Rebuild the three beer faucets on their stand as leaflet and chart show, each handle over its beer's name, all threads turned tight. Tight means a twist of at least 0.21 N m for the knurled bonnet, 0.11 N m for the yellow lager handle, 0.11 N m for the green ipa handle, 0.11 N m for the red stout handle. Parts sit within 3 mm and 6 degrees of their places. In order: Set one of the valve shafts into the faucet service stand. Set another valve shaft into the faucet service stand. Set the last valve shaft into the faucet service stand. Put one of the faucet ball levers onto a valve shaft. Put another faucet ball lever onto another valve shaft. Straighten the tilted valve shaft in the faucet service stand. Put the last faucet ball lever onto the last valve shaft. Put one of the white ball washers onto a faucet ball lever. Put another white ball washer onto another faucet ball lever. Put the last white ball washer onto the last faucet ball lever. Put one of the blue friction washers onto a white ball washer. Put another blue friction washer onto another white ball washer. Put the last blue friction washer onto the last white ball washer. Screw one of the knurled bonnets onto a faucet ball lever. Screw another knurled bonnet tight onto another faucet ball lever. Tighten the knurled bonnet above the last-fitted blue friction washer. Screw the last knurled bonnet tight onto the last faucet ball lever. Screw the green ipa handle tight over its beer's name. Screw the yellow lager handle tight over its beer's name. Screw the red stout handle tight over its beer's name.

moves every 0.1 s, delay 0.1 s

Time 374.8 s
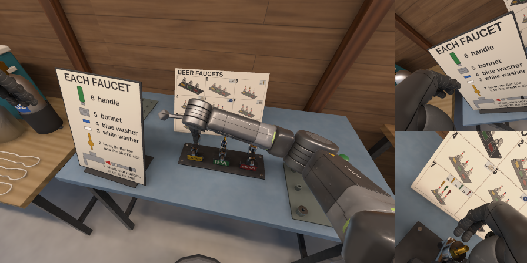C546 R498624363500600500511500599036t515521625i523572626m507572626r490540566l479539559e571589315 L419551303500600500517500401096t515512623i521394624m504394625r487393622l472396602e368552253 E491545

R502499499500474500500t500503500i500498500m500498500r500500501
R502499499500459500500r500500501
R502499500500450501500e535488493
R502498500500451501500
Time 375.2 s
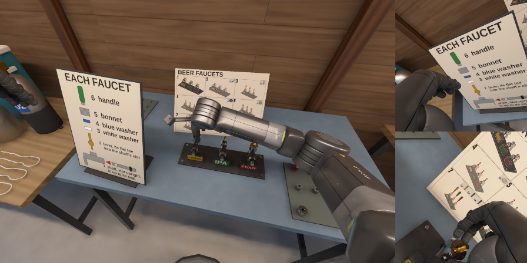C546 R498624363501600499479501598030t515524625i523569625m507569625r490540566l479539559e578588314 L419551303501600500517500401096t515512623i521394624m504394625r487393622l472396602e368552254 E491545

R501497500500468501500
R500498499500486501500
R500499499500497501500
Rt500504500i500497500m500497500
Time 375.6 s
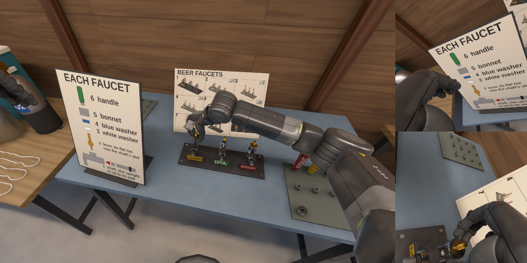C546 R498624363501600500438501578030t515524625i523570626m507569625r490540567l479539559e585584312 L419551303500600500517500401096t515512623i521394624m504394625r487393622l472396602e368552253 E491545

R501499499t500502500i500495500m500495500
Ri500494500m500494500
Rt500501499i500494500m500494500
Ri500499500m500494500
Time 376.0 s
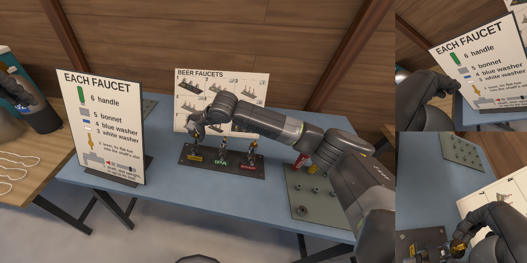C546 R498624363500600500437500578025t515525625i523566626m507565626r490540567l479539559e586584312 L419551303500600500517500401096t515512623i521394624m504394625r487393622l472396602e368552254 E491545

Rt500510498i500495499m500496499r500500499
Rt502528491i498487495m499490494r500500497l500500498
Rt504536486i498483494m499486492l501500497
R501499499500501500500r500500497
R501499499500508500500t504533487i497483494m499486493r500500497l501501497
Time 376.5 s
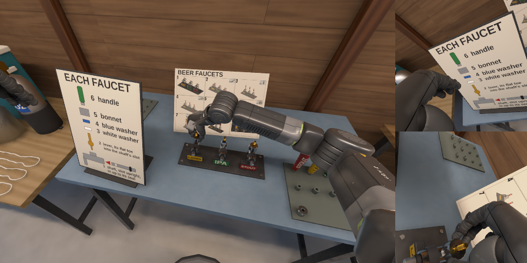C546 R498624363500600500438500578020t515527624i524563625m506561625r490540564l479539558e586584312 L419551303500600500517500401096t515512623i521394624m504394625r487393622l472396602e368552253 E491545

R500498499500517500500r500500497
R500499499500522500500t505533487r500500497l500500498
R501499500501523500500t507535485i497482493m499484492r500501497l500500498
R502498500501523500500t509537484i497482493m499483492l500500498
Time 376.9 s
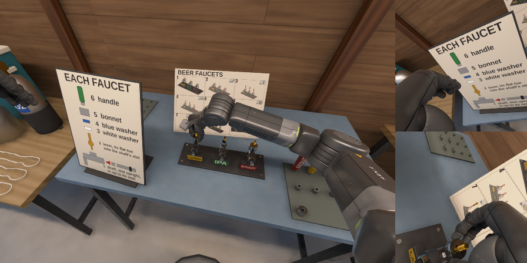C546 R498624363500600499453500588019t512528624i524563625m506562625r490540561l479540554e583586313 L419551303500600500517500401096t515512623i521394624m504394625r487393622l472396602e368552254 E491545

R502498500500523500500t512541481i497480492m499481490r500501497l500501498
R503498501500524500500t514544478i496478491m500479489e484501505
R502498501500523500500i495478490r500501498l500501499
R501498501500523499500i493477490m504484491l500501499
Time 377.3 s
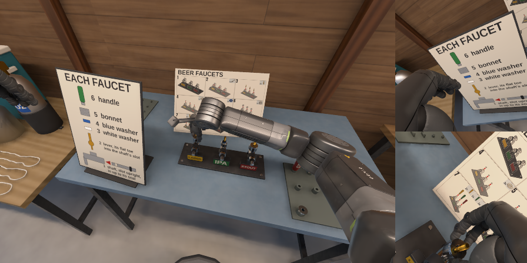C546 R498624363499600500482500598015t509530623i527562625m501558624r490541557l478541552e578588314 L419551303500600500517500401096t515512623i521394624m504394625r487393622l472396602e368552254 E491545

R501498501500522499500t516542478i493476489m505487493r500501499
R498498500500515500500i497473488m502490495r500502499
Ri502477490
Rm500498500
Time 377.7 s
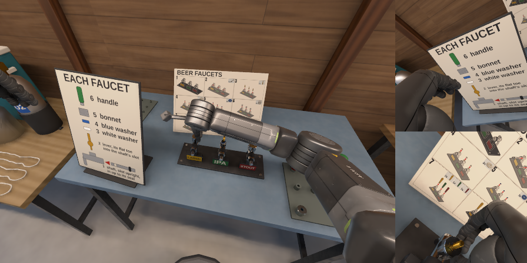C546 R499625363501600499511500599008t512532623i518561625m506549619r490542556l478542551e571589315 L419551303500600500517500401096t515512623i521394624m504394625r487393622l472396602e367552254 E491545

Rt512540478i503476489m501503502
hold
Rt506521492i500486495m500501500
Rt503493502i487499499m499496498
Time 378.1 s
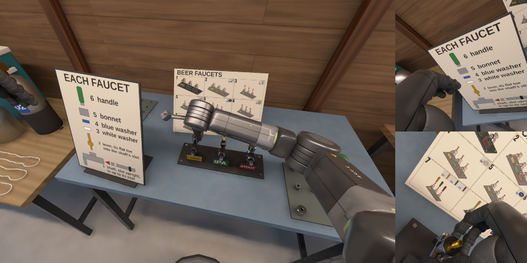C546 R500625363501600500513500599000t509540620i529561625m506550620r490543556l478542551e571589315 L419550303500600500517500401096t515512623i521394624m504394625r487393622l472396602e367552254 E491545

Rt502487504i488504501m499493497
Ri495505501m499496498
Rt505490503i498505501
Rt507489503i498505500m500502499
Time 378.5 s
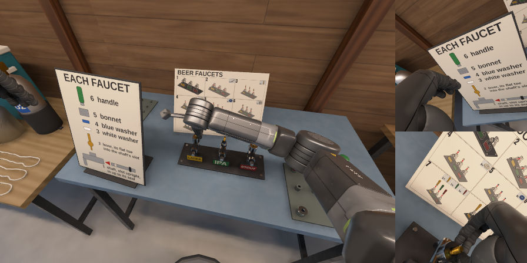C546 R499624364500600500512500599002t505539620i517561625m505550620r490543556l478542551e571589315 L419551303500600500517500401096t515512623i521394624m504394625r487393622l472396602e368552253 E491545

Rt510481504i501511500m500517503r500499502l500499501
Rt512477504i503511500m500520505r500498506l501498505
Rt516481503i505507501m501516505r500498504l500499504
Rt506494500i503501500r500498506l501498504
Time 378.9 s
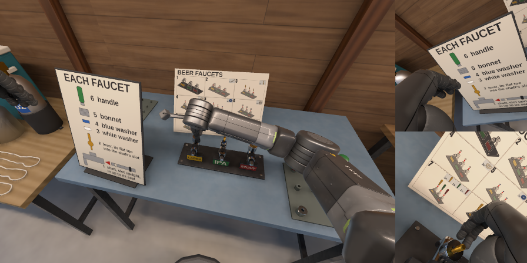C546 R498624363500600500511500599031t513522624i518572625m504564622r490542558l478540553e571589315 L419551303500600500517500401096t515512623i521394624m504394625r487393622l472396602e368552253 E491545

Rt499503500i504498500m501503501r500499505l501498503
Rt496506500l501499503
Rt497505500m501501500
Ri501500500r500500501
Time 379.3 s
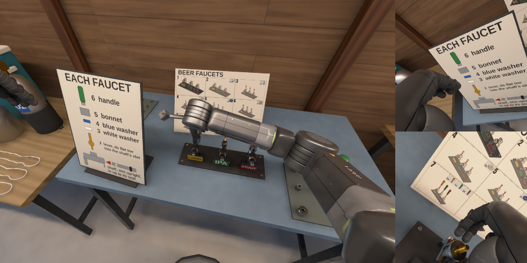C546 R498624363500600500511500599038t516518624i523572625m506571625r490540565l479538558e571589315 L419551303501600500517500401096t515512623i521394624m504394625r487393622l472396602e368552253 E491545

Rl500501501
R501499499500499500500t500502500i500497500m500498500
R501499500500496500500t500504500i500498500
R501499500500490500500t501519496i499491498m500492498r500500498l500500499
